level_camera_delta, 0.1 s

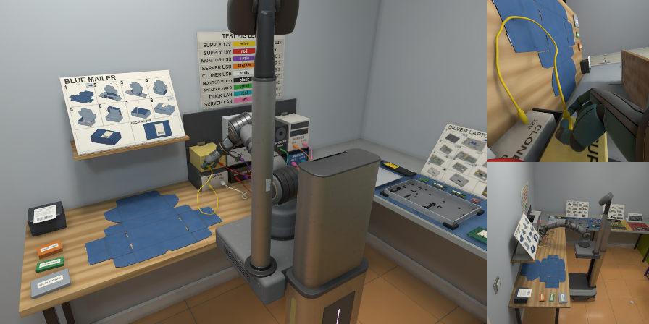R -172 629 1371, -27 84 46, -86 0 -51, 1, tips 16 29 90, 15 48 91, 5 38 53. Base. Camera 753, 0 40 92, 100 1 0

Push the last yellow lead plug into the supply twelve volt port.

R500499503500500501499t502519489i505481485m500500500 B500500500
